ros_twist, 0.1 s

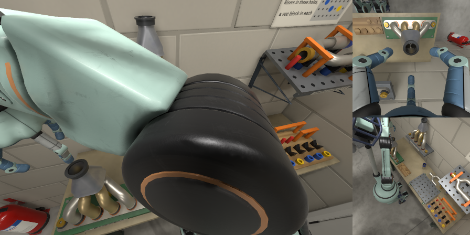R 291 449 1176, 1 3 -100, 51 86 3, 88, tips 0 -52 146, 45 26 147, -45 26 147. Base. Head -14 45. Camera 55 190 1461, 69 -18 -70, -25 -97 0

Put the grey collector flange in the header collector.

finished: true
